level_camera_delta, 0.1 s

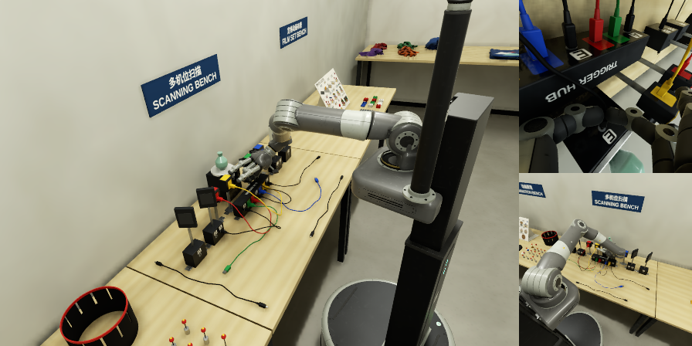R -146 851 1316, -72 59 -37, -26 -72 -64, 1, tips 0 -14 158, 30 105 172, 0 10 161, -30 105 171. Base. Camera 956, -4 52 85, 100 8 0

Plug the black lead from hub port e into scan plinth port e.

R497501501500500500499t500503499i500500500m500495497r500501499 B500500500
